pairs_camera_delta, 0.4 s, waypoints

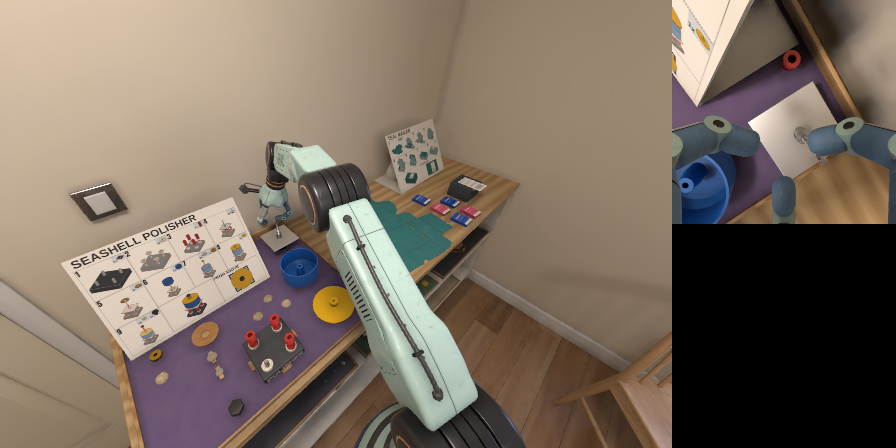R -233 -18 872, -31 69 65, 32 -57 76, 38, tips 0 -27 132, 24 14 133, -23 13 132. Base. Camera 1571, 0 -77 -64

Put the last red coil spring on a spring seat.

position x=-48 y=+32 z=+59 rotation rx=-12.2 ry=+25.7 rz=+29.6 grip=+1 thumb thumb_x=+0 thumb_y=+0 thumb_z=+0 index index_x=+0 index_y=+0 index_z=+0 middle middle_x=+0 middle_y=+0 middle_z=+0
